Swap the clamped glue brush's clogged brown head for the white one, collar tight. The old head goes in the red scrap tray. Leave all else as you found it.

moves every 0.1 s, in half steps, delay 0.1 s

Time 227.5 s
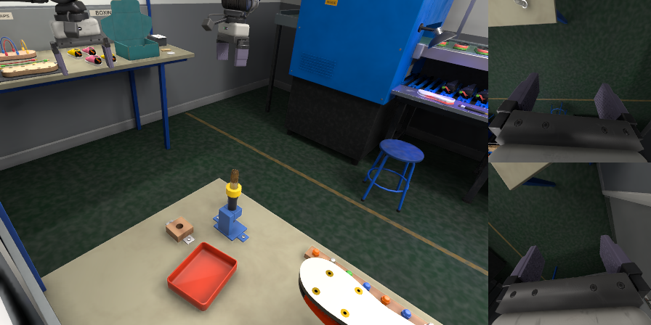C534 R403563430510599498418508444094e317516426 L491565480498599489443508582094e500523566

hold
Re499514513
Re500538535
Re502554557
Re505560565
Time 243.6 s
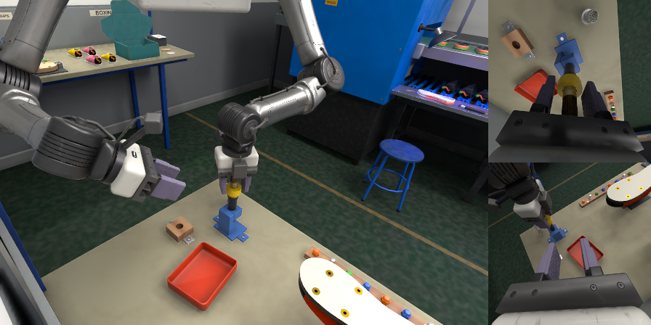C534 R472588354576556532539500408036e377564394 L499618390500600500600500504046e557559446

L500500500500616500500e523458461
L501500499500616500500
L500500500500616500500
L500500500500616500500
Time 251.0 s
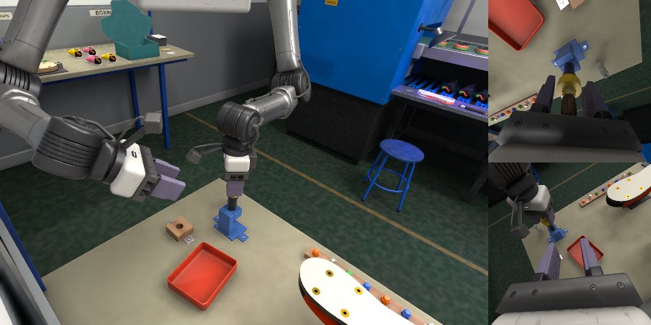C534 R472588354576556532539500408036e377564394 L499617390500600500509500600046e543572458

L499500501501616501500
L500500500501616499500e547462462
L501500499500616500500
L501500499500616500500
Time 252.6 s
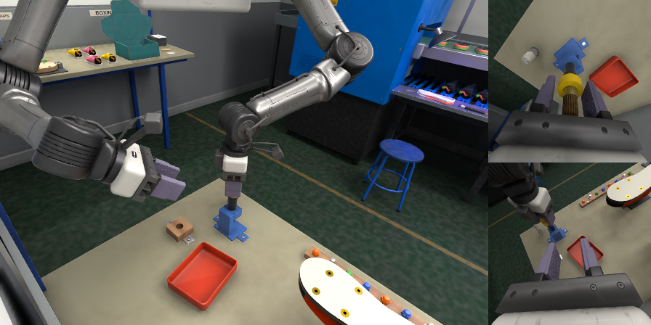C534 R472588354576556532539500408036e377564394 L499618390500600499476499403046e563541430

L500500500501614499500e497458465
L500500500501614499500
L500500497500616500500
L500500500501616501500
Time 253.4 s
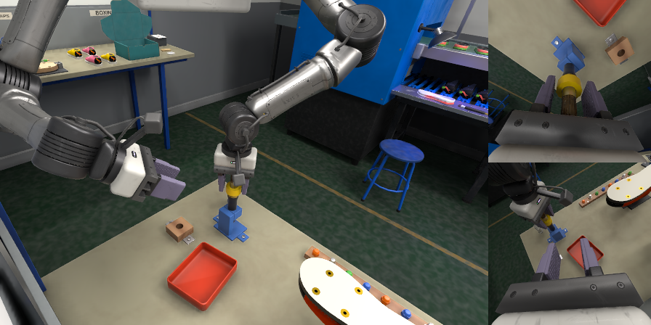C534 R472588354576556532539500408036e377564394 L499618390500600500405500531046e560525417

L500500500500536500500
hold
hold
L499498499500498500487
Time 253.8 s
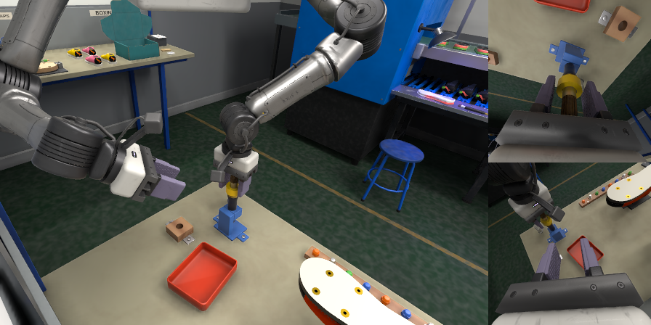C534 R472588354576556532539500408036e377564394 L499618390500600500416500554046e559524416

hold
L500500500
hold
hold
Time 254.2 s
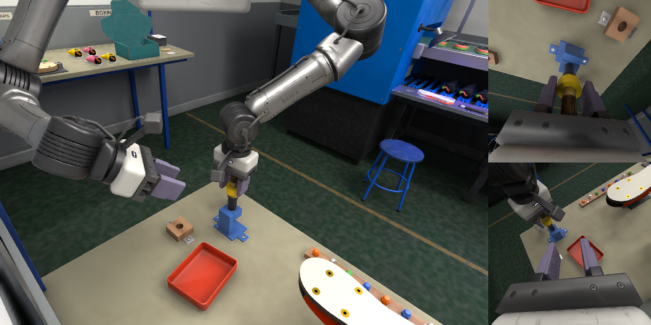C534 R472588354576556532539500408036e377564394 L499618389500600500415500553039e559524416

hold
L499500501501498501500
L499500501501464501493
L499500501500420500504
L499500501500392500500
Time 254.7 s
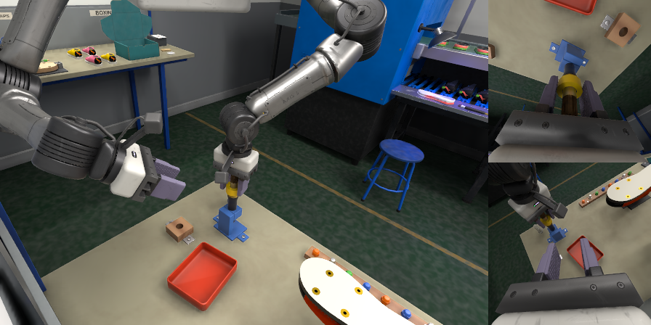C534 R472588353576556532539500408036e377564394 L499618389500600500405500530038e560526418

L499500501500384500500
L499500501500382500500
L499500501499382501500
L499498501499382501500e507536528
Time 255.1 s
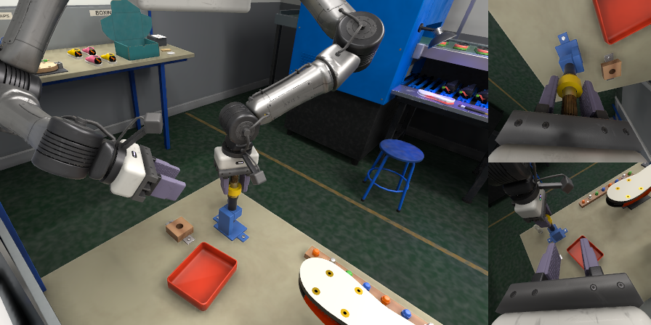C534 R472587354576556532539500408036e377564394 L499618389500600500413500451038e563534424

L499498501500384500500
L497498500500384500500
L497498500499384501500
L497498500499382501500
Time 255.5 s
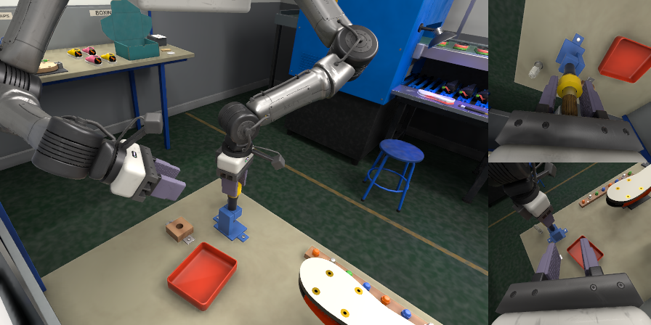C534 R472588354576556532539500408036e377564394 L499618390501600500477500403038e563542430

L497498500499382501500
L497498500499382501500e494538533
L497498500499384501500
L497498500500384500500
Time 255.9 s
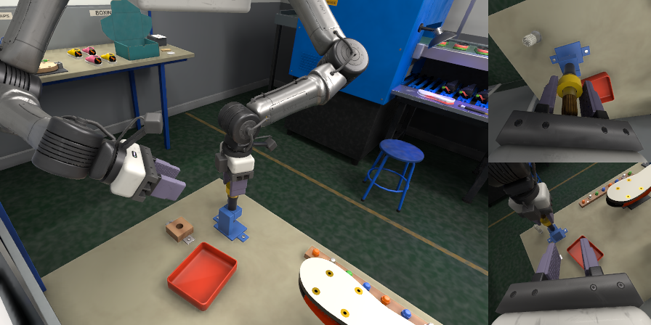C534 R472588354576556532539500408036e377564394 L499618390500600500555500417038e562550437

L497498500500382500500
L497498500500382500500
L497498500499382499500e480536533
L497498500499382499500
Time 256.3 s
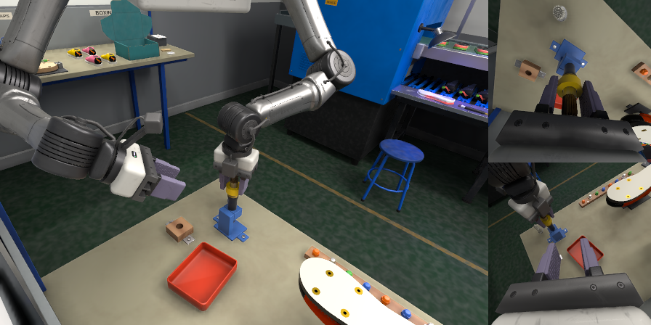C534 R472588354576556532539500408036e377564394 L499618390500600500599500484038e558558444

L497496500500384500500
L497496500500384500500
L497496500500382500500
L497496500500382500500e462534532
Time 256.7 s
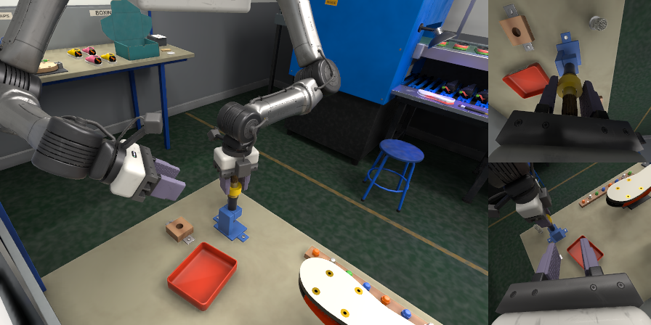C534 R472588354576556532539500408036e377564394 L499617390500600500579500562038e551566452

L497496500500384500500
L499496501500384500500
L499496501500384500500
L499496501500382500500e446528532
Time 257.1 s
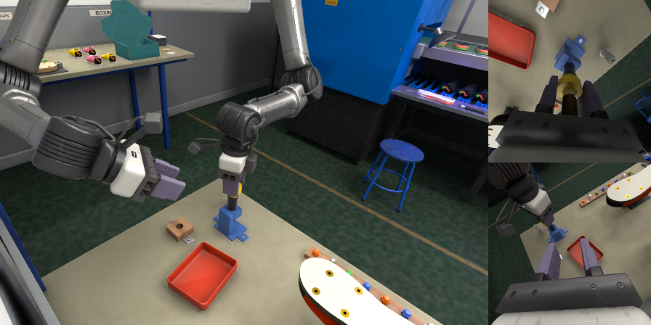C534 R472587353576556532539500408036e377564394 L499617390500600500509500600038e542573459

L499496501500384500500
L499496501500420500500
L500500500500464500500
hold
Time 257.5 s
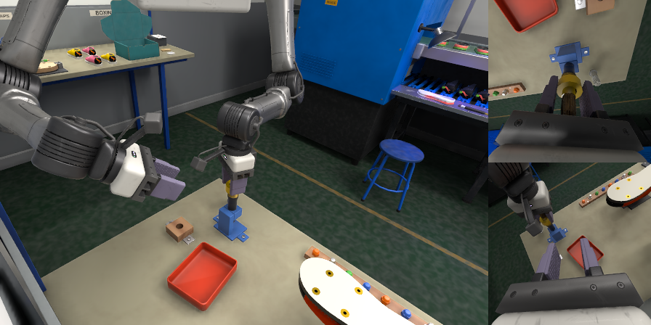C534 R472588354576556532539500408036e377564394 L499617390500600500454500589038e534576463

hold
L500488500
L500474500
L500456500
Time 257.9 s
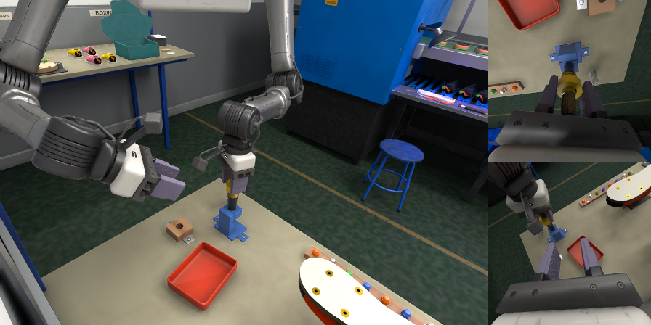C534 R472588354576556532539500408036e377564394 L499614390500600500454500589039e534576463

L500444500e508494488
L500438500e509492484
L504438498
L512442492
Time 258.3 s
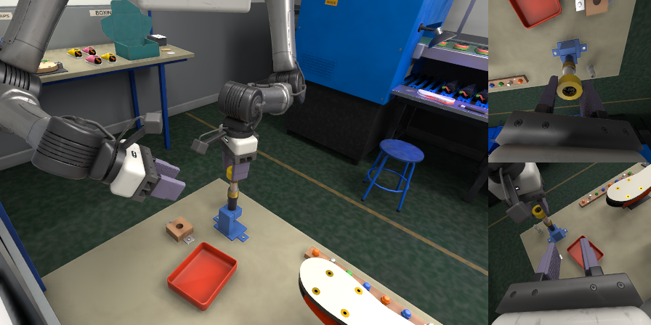C534 R472588354576556532539500408036e377564394 L499602390500600500454500589038e535575461

R501500501 L528450485
R505504510499500501500 L557470474
R511510521 L582488465
R523522540497502503500 L596500458e552478483
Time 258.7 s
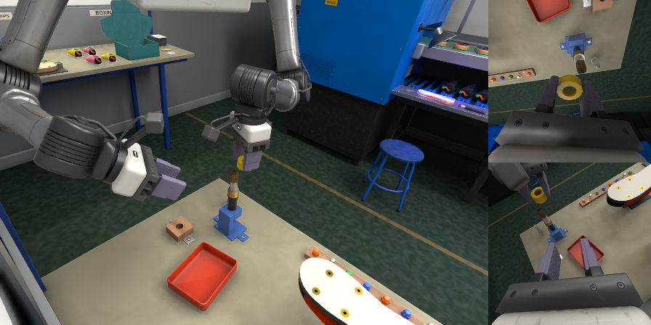C534 R473589355576557532539500408036e377565395 L509596385500600500454500589038e540572457

R533530558499504504500 L596502456e553474481
R541536574497506506500 L591502459
R545540580499506507500 L581502463
R545542583499506507500 L559502475
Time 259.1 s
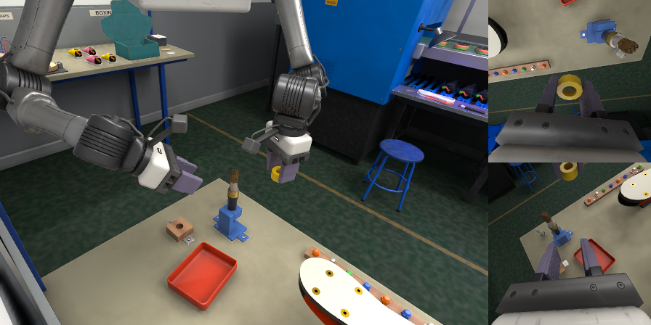C534 R480596369575560528535500406036e379569403 L528596376500600500454500589038e549567453

R547542582497506506500 L538500483
R545542575497506506500e530530553 L517502494
R543538562497506506500
R543534545
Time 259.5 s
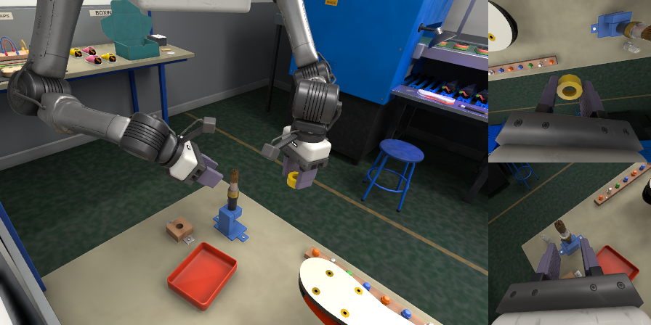C534 R490604385573564524531500405036e384575413 L533596374500600500454500589038e552566452

R543532530
R542532520
R542532517
R534526510
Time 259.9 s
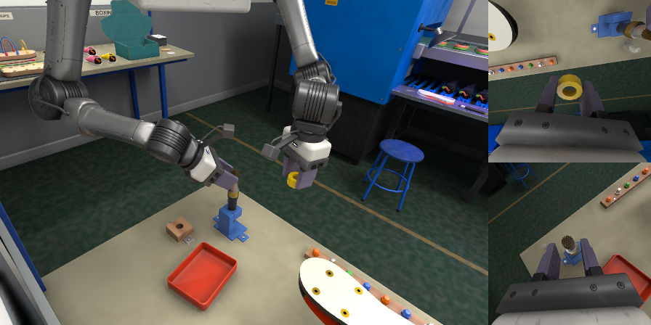C534 R499611390573564524531500405036e392578416 L533596374500600500454500589038e552566452

R524518506
R513510504
hold
R500500500
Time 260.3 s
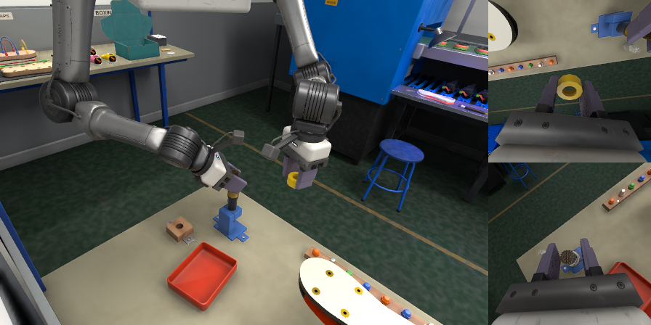C534 R502613391573564524531500405036e395579416 L533596374500600500454500589038e552566452

hold
hold
hold
R500500500500500500479
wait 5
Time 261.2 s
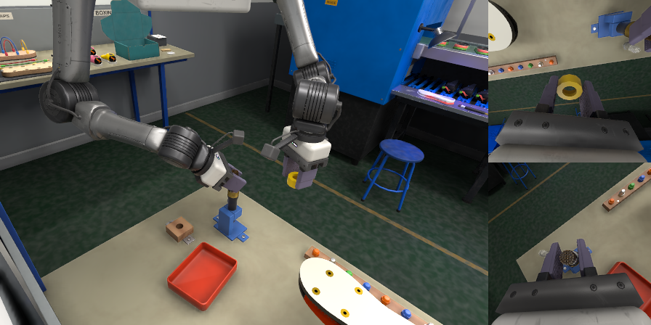C534 R502613391573564524531500405020e395579416 L533596374500600500454500589038e552566452

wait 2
R500494500500500500495
R500486500
R500474500
R500464500
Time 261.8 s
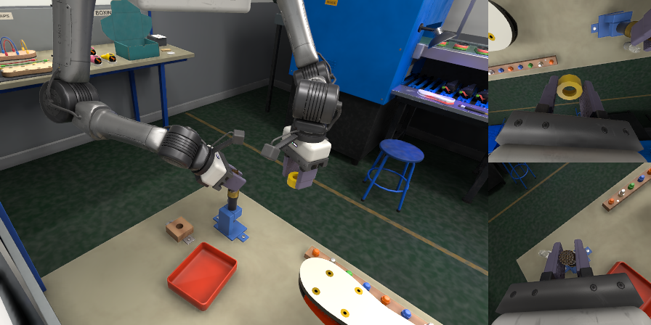C534 R502612391573564523531500405019e395579416 L533596374500600500454500589038e552566452

R497462489500504500500
R491466472500508500500
R481488450501516501500
R473520423501524501500e493498499
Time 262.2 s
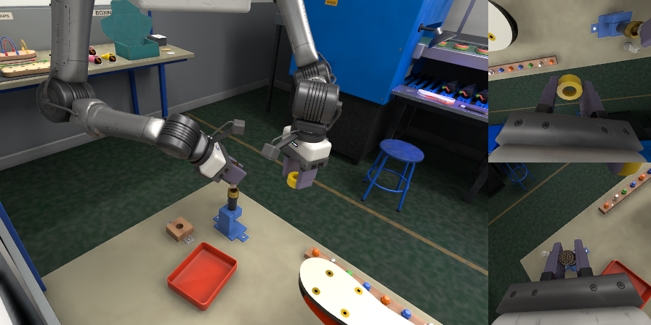C534 R501605387574564521527500404019e393578414 L533596374500600500454500589038e552566452

R468546408499532501500
R467558406499534501500
R467568409499534501500
R469574411499534501500
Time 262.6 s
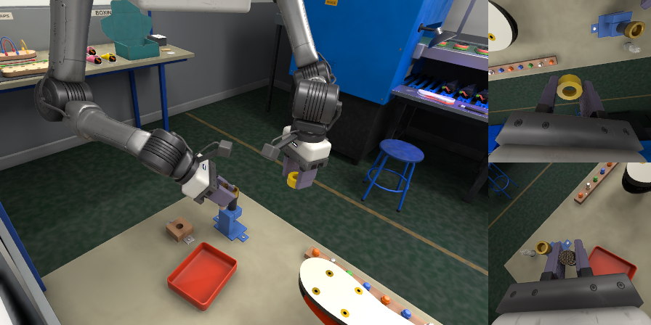C534 R495615369576565505506500400019e393578414 L533596374500600500454500589038e552566452

R472576422499532501500
R475576430499528501500
R480566446501522501500
R487546464500516500500
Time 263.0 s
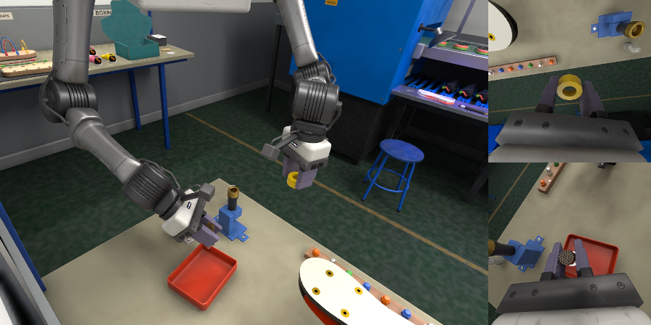C534 R489630353575565489485500401019e398578412 L533596374500600500454500589038e552566452

R492524482500510500500
R496510493
hold
hold
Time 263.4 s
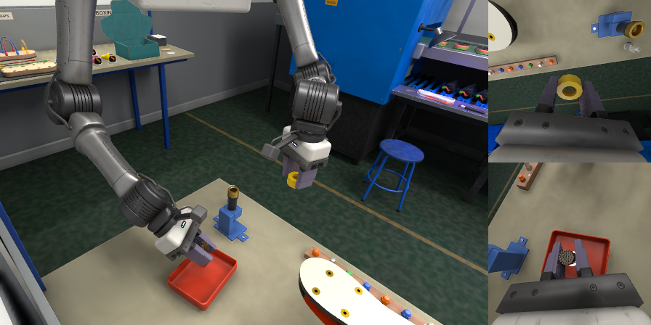C534 R488635350574565484479500402019e399578412 L533596374500600500454500589038e551566452

hold
R500508500
R500518500
R500530500
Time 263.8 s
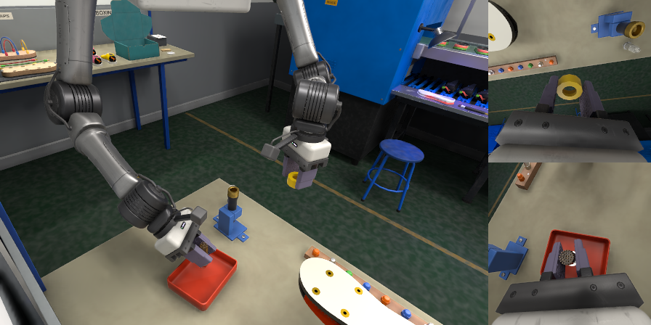C534 R488636350574565484479500402019e400578412 L533596374500600500454500589038e551566452

R501536501
R501534501
R500524500499500501500
R499518499
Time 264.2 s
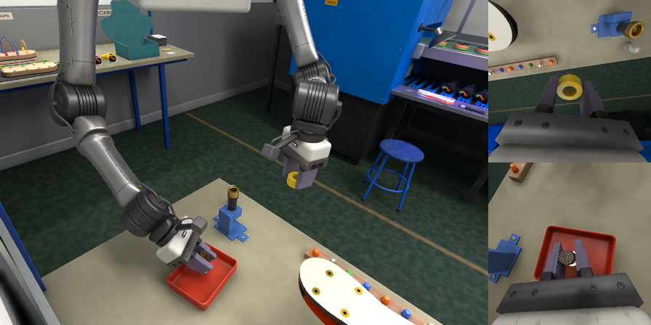C534 R488643350574566484479500402019e402578411 L533596374500600500454500589038e551566452

R499512499
R500506500
R500502500
hold
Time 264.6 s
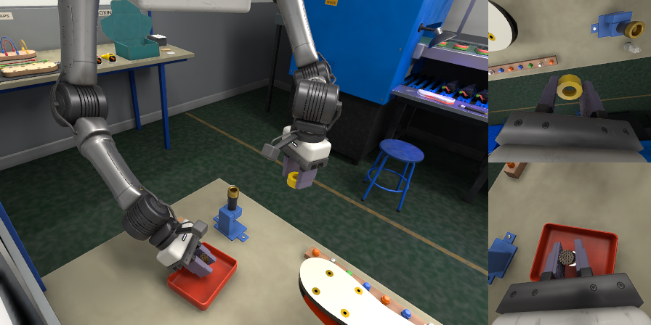C534 R488645350574566484479500402019e403578410 L533596374500600500454500589038e552566452

hold
R500500500500500500517
hold
hold
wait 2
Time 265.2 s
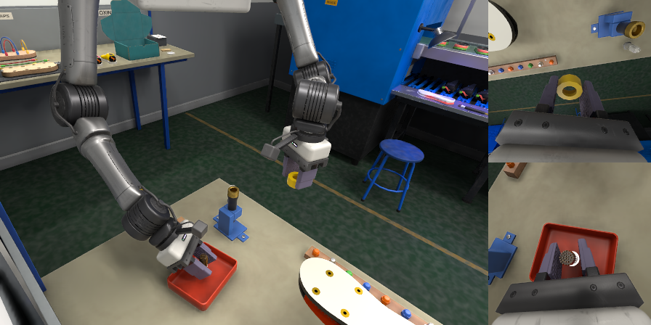C534 R488645350574566484479500402036e403578410 L533596374500600500454500589038e551566452

hold
R499498501
R493488502e493502510
R486476503
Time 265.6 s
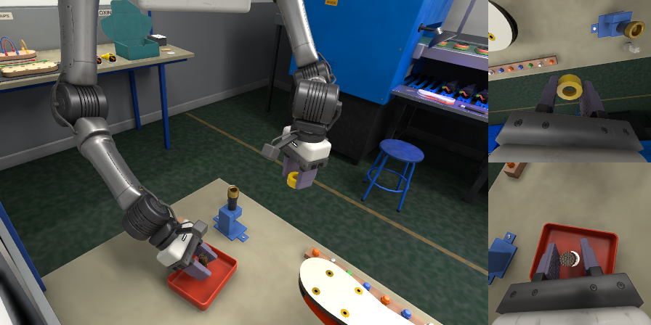C534 R488644350574566484479499402036e403578411 L533596374500600500454500589038e552566452

R478454506
R469436510
R474422519
R487416534501498499500
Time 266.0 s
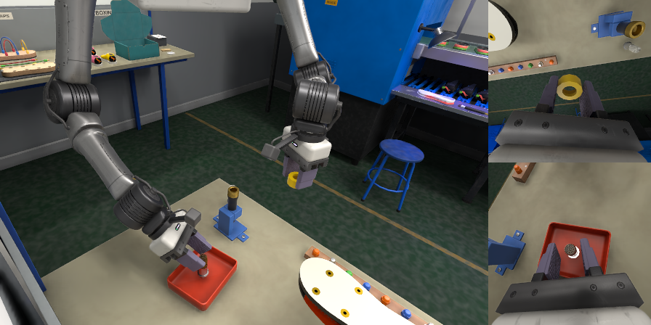C534 R482634351573566484479499402036e393578415 L533596374500600500454500589038e552566452

R503414552
R515416566500496500500e479504549
R523432584499496499500
R529452598500496497500
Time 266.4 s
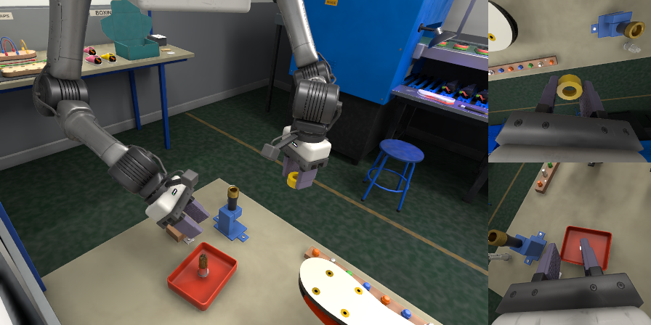C534 R483617363574566485481499402036e388578425 L533596374500600500454500589038e551566452

R529474607501496499500
R532488609501496499500
R531500611500496500500
R531510611500496500500
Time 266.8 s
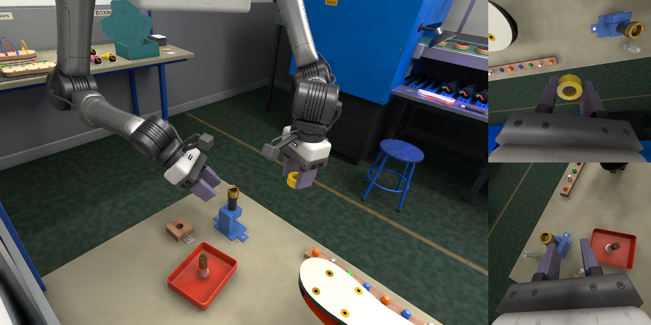C534 R489612384575565487483500401036e389579440 L533596374500600500454500589038e551566452

R529526607499496499500
R528542600500496497500
R523558587501496499500
R519562570500496500500
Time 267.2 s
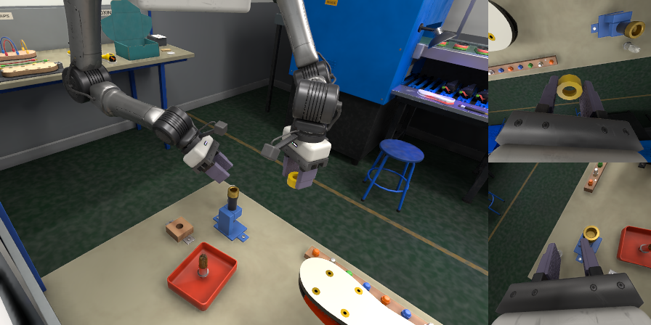C534 R495618406576564489486500401036e391578454 L533596374500600500454500589038e551566452

R513550548
R507532528500498500500
R502516513
hold
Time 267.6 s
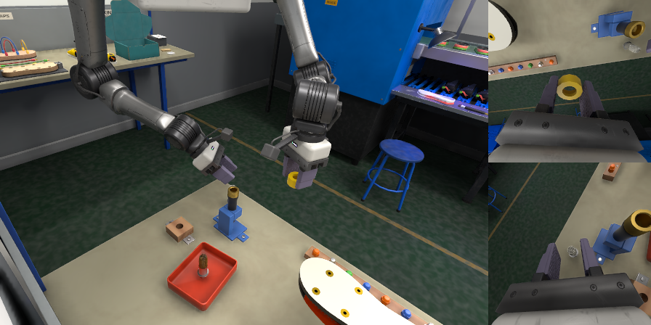C534 R498627415576564490488499401036e393578457 L533596374500600500454500589038e552566452

hold
hold
R506506497
R511514497
R517526497
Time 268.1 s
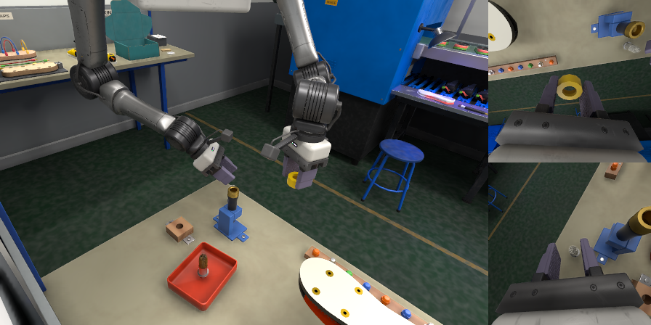C534 R498628415576565490488500401036e394578457 L533596374500600500454500589038e552566452

R517536497
R513542495
R507542498
R504542498
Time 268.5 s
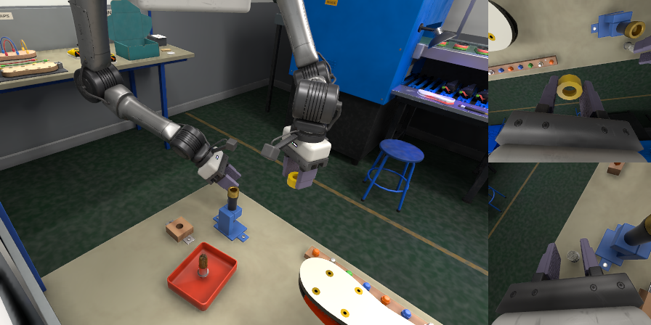C534 R501636414576564490488500401036e398580453 L533596374500600500454500589038e552566452

R504542501
R504534498
R503524500
R500514500
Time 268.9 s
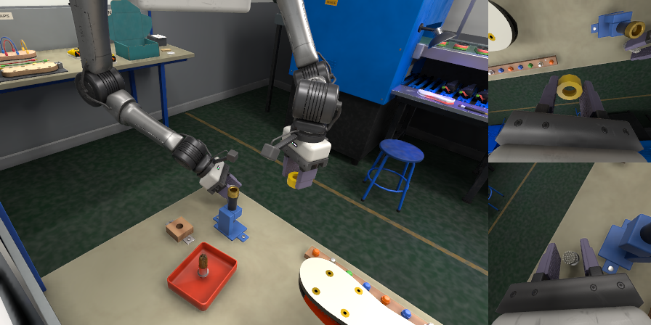C534 R502643414576564490488500401036e400580450 L533596374500600500454500589038e551566452

hold
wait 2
R500500500500500500480
hold
hold
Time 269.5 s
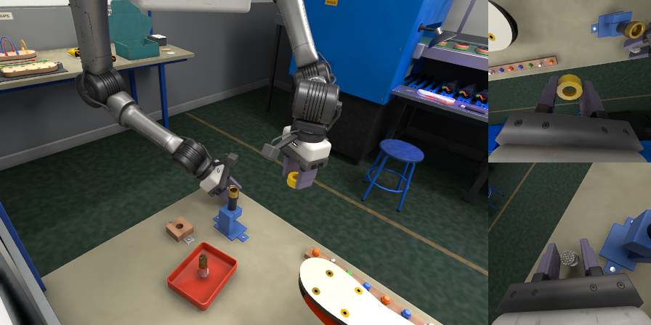C534 R502644414576564490488500401036e400581449 L533596374500600500454500589038e551566452

hold
hold
R500500500500500500495
R500494500
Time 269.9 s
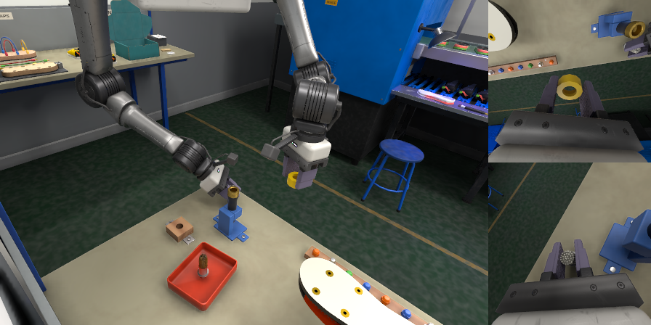C534 R502644414576564490488500401019e400581449 L533596374500600500454500589038e551566452

R500482500
R501468499
R501454496
R501434490
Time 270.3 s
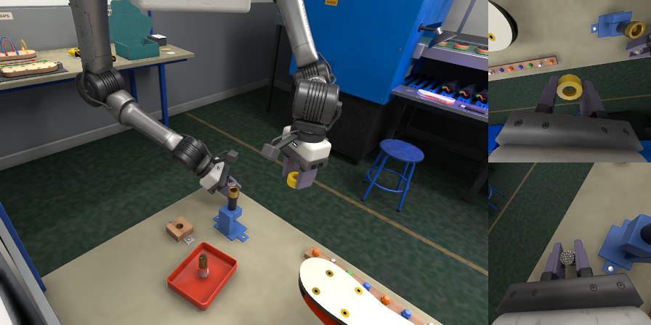C534 R502640414576565490488500401019e399580452 L533596374500600500454500589038e551566452

R499416483
R501404479
R501400476
R502400469
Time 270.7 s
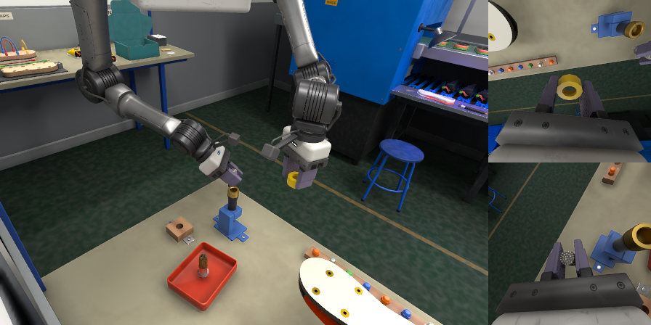C534 R502623410576565490488500401019e397579455 L533596374500600500454500589038e552566452

R501402460
R502420445
R502446428
R500476424
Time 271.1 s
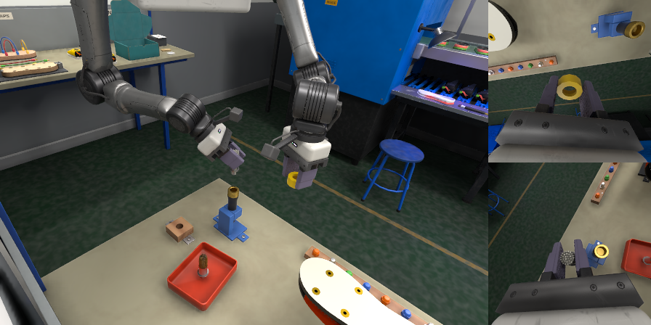C534 R502605401576565490488500401019e400581449 L533596374500600500454500589038e552566452

R499504436
R499522460
R499528483
R500522494
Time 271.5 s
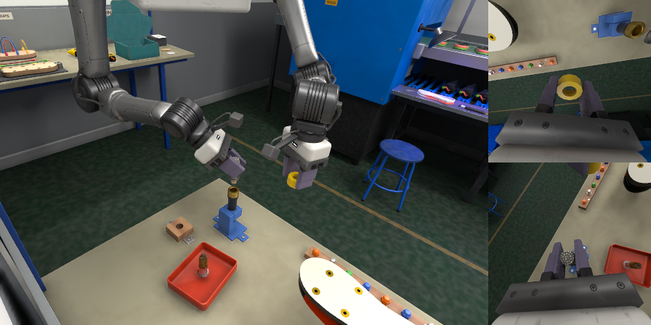C534 R502605390576564491488500401019e400581440 L533596374500600500454500589038e552566452

hold
hold
hold
R500502500
R500508500
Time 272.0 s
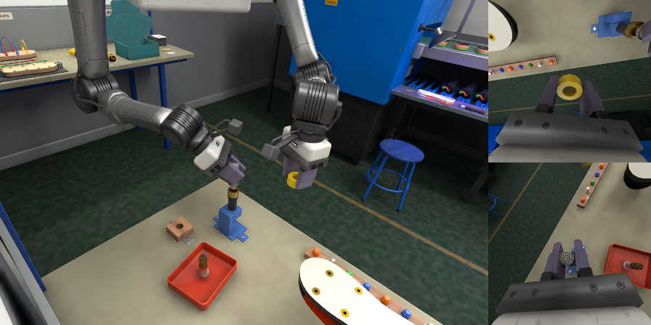C534 R502607389576564490488500401019e400581440 L533596374500600500454500589038e551566452

R500512500
R500512500
R500510500
R500510500
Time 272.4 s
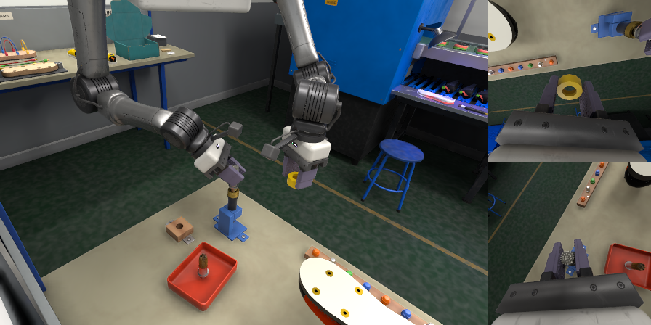C534 R502610389576564490488500401019e400581440 L533596374500600500454500589038e551566452

R500512500
R500512500
R500512500
R500512500
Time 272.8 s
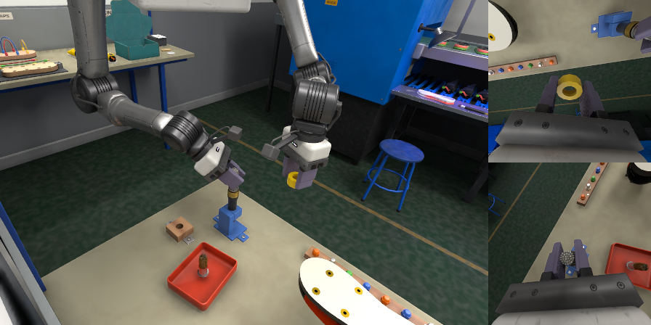C534 R502612389576564490488500401019e400581440 L533596374500600500454500589038e551566452

R500508500
hold
L500500500
hold
hold
R500500500
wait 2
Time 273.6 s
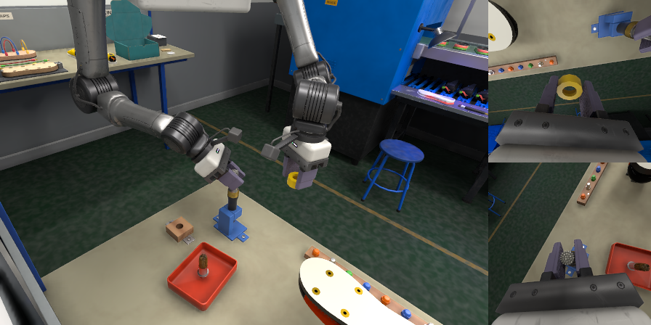C534 R502612389576564490488500401019e400582440 L533596374500600500454500589038e551566452

hold
R500500500500500500517
hold
hold
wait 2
